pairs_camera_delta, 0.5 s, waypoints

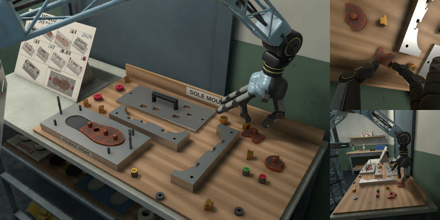R 302 30 1129, -10 81 58, -92 -29 25, 34, tips 0 -30 176, 30 123 159, 0 27 178, -30 125 157. Base. Camera 729, 0 -84 -55

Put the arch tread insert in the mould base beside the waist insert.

position x=+0 y=+21 z=+14 rotation rx=+0.0 ry=+0.1 rz=+0.0 grip=-11 thumb thumb_x=+0 thumb_y=+5 thumb_z=+0 index index_x=+0 index_y=+2 index_z=-2 middle middle_x=+0 middle_y=-5 middle_z=+0 ring ring_x=+0 ring_y=+0 ring_z=+0 | base forward=+0 left=+0 turn_left=+0.0
